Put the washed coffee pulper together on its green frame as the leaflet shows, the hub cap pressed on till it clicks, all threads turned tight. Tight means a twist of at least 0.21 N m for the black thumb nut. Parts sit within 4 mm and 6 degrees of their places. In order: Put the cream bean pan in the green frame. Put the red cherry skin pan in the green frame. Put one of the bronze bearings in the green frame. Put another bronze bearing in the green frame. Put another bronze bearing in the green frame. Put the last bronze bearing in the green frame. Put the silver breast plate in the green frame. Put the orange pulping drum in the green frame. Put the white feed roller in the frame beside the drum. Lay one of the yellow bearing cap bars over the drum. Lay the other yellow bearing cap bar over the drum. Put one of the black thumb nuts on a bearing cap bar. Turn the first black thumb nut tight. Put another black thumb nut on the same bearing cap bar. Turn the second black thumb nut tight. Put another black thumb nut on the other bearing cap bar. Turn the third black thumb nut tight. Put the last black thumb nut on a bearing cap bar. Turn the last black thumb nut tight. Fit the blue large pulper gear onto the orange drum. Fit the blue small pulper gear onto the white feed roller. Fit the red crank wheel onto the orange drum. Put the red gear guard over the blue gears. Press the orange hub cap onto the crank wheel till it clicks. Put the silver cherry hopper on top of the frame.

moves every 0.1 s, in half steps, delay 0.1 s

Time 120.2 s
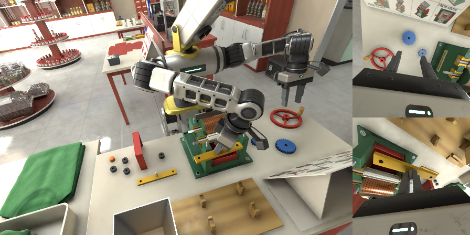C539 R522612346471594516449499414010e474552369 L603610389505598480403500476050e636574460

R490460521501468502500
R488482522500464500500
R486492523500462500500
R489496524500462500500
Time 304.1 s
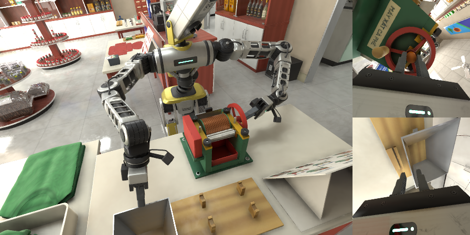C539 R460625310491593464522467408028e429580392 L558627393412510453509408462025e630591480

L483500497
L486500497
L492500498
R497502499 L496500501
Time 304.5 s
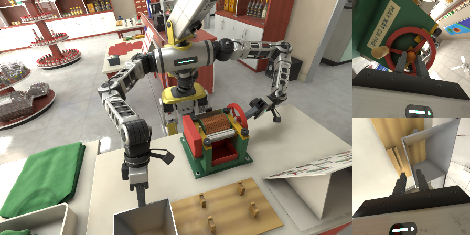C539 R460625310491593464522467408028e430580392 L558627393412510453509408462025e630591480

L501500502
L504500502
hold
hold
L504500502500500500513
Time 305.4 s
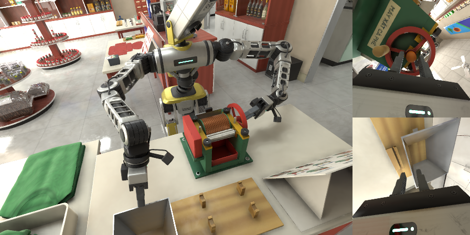C539 R460625310491593464522467408028e429580392 L559627394412510454509408462038e630591481

R497520492500498500500 L519498507
R497536485 L538494514
R496546483 L557482522
R496546483 L569468529
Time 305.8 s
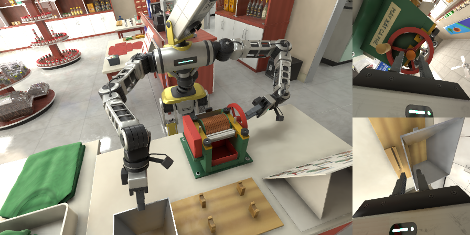C539 R459631308491593464523467409028e432583392 L564626396412510454509408462038e630588485

R496536486 L572460530
R496526491 L565460527
L551468519
R500504500 L533478514
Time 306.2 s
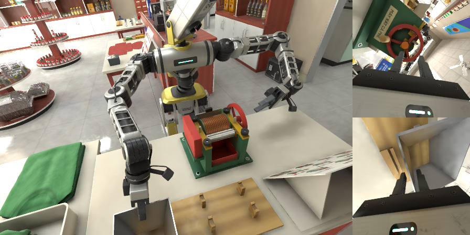C539 R458638305491593464523467409028e435586391 L579618402412511453509408462038e630581494

L516490506
hold
hold
hold
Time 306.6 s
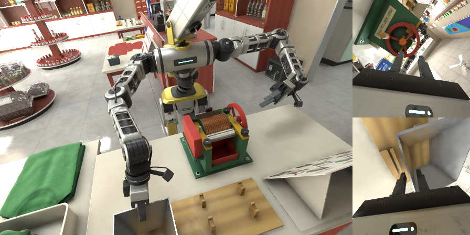C539 R458638305491593464523467409028e435586391 L583616403412510454509408462038e630580495

R500500500500500500472 L500500500
hold
hold
hold
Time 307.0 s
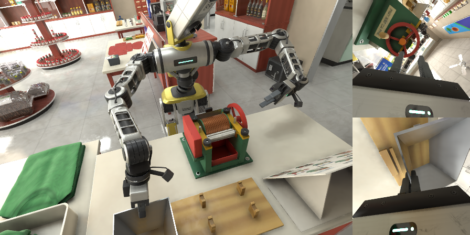C539 R458638305491593464523466409003e435586391 L583616403412510454509408462038e630580494

R500496500
R500478500
R503454501
R510436508
R518432524
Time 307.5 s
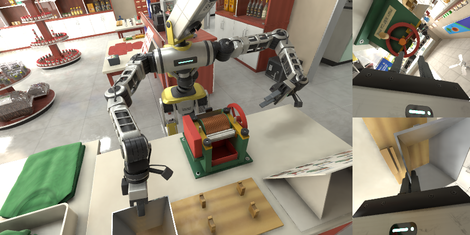C539 R459632305491593465523467408003e434582391 L583616403412510454509408462038e630580494

R530436542
R543442558
R552446569
R554446572
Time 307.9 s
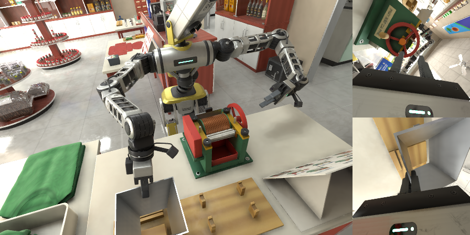C539 R466619316491593464523467409003e428577393 L583616403412510454509408462038e630580494

R554444572
R554444572
R557444573e505466504
R555444574
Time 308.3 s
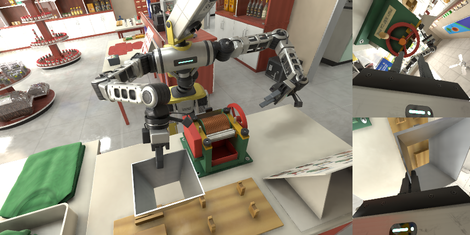C539 R477609330491593464523467409003e426572394 L583616403412510454509408462038e630580494

R554444572
R556444571
R557444573e523456506
R556446575e526434514
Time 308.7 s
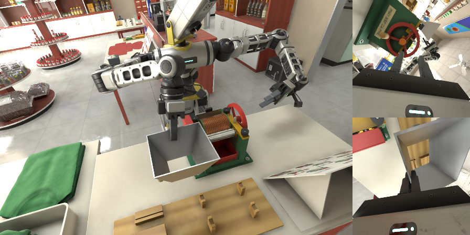C539 R488597346491593464523467408003e430565394 L583616403412510454509408462038e630580494

R556448575e530426521
R558454574e534434523
R560466578e538438525
R560478580e541446523
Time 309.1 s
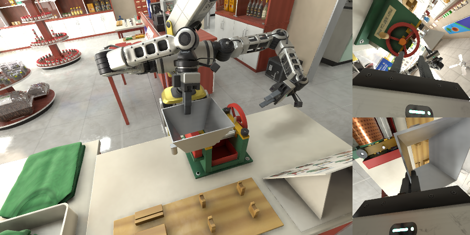C539 R502585364491593464523467408003e440547399 L583616403412510454509408462038e630580494

R561490582e545464518
R561504582e550480510
R559516579e550490508
R553522570e549492509
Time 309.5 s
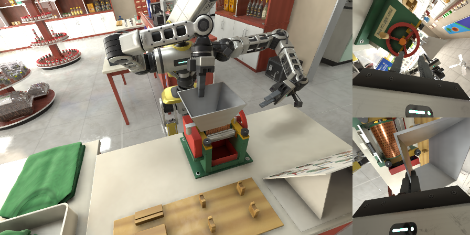C539 R514584380491593464523467408003e448542402 L583616403412510454509408462038e630580494

R541520552
R527514535
R511506517
R503500505
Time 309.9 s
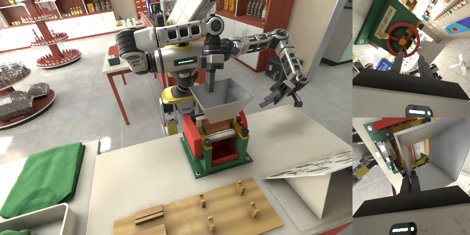C539 R523588392491593464523467408003e457541403 L583616403412510454509408462038e630580494

hold
hold
hold
R501504497
R501508497497500499500
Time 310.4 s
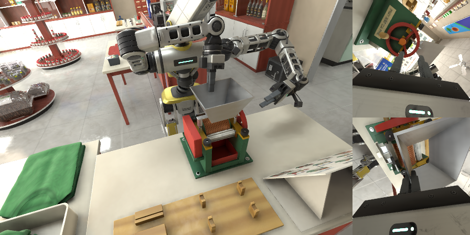C539 R524589393491593464523467408003e457542403 L583616403412510454509408462038e630580495

R502510499
R502508499
R500508500
R500510500
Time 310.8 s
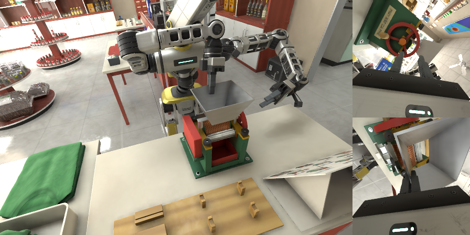C539 R524591393491593464523467409003e457542403 L583616403412510454509408462038e630580495

R500510500
R500508500
R500508500
R500510500
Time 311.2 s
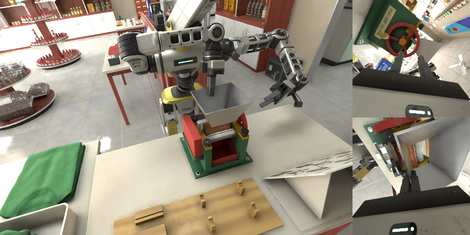C539 R524594393491593464523467409003e457543402 L583616403412510454509408462038e630580494

R500510500
R500510500
R500508500
R500508500
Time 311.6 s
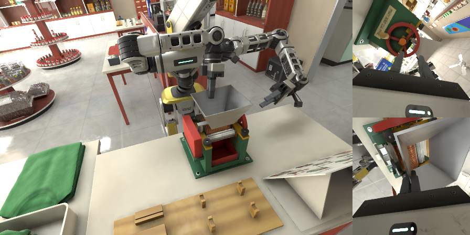C539 R524597393491593464523467409003e457544402 L583616403412510454509408462038e630580494

R500510500
R501510502
R501506502
R500502500
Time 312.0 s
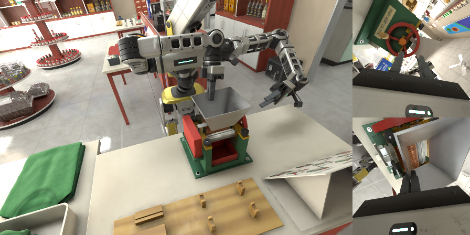C539 R524598393491593463523466409003e458545401 L583616403412510454509408462038e630580494

hold
R502502499500500500500
R500498500
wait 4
R500500500500500500517
hold
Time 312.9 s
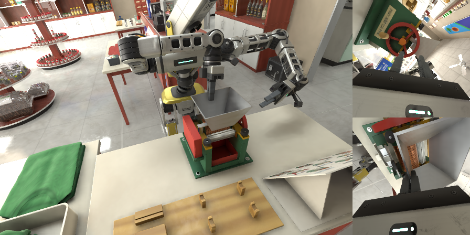C539 R524598393491593463523466409003e458545401 L583616403412510454509408462038e630580494

hold
hold
R502492503
R504476509
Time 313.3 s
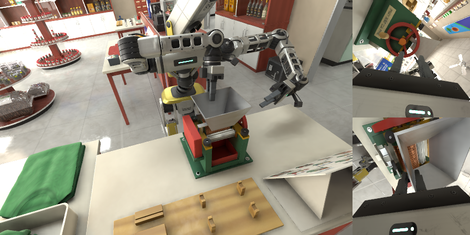C539 R524598393491593464523466409020e458545401 L583616403412510454509408462038e630580494

R501460516
R493450519
R478450517
R453460512e453468516
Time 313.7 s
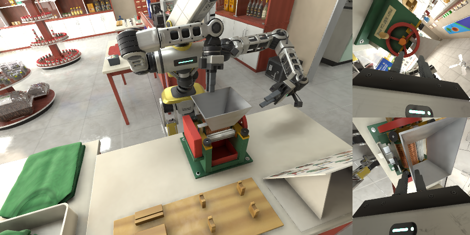C539 R522588397491593463523466409020e456540404 L583616403412510454509408462038e630580494

R432468509e429464520
R416470507e416478517
R411470506e413488516
R412470505e412482529
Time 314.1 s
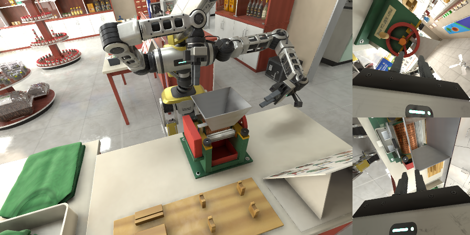C539 R507582398491593463523466409020e443535407 L583616403412510454509408462038e630580494

R427474505e427484531
R446482504
R468490502
hold
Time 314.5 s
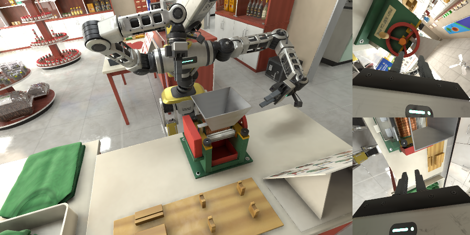C539 R493577399492593463523466409020e427533412 L583616403412510454509408462038e630580494

hold
hold
hold
hold
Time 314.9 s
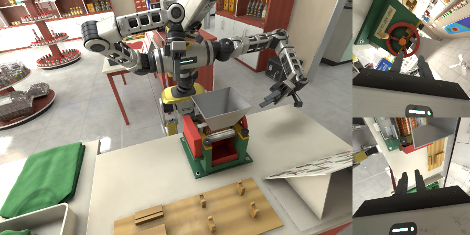C539 R492577399491593463523466409020e426533412 L583616403412510454509408462038e630580494

hold
hold
hold
hold
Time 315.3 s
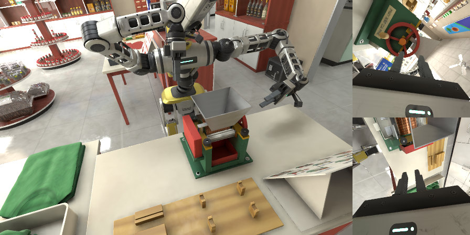C539 R492577399491593464523466409020e426533412 L583616403412510454509408462038e630580495

hold
hold
hold
hold
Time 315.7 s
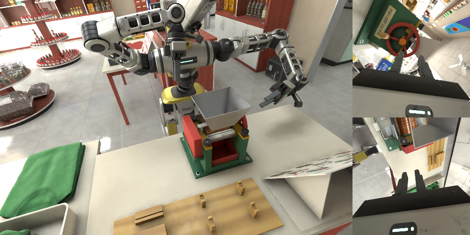C539 R492577399491593464523466409020e426533412 L583616403412510454509408462038e630580495

done
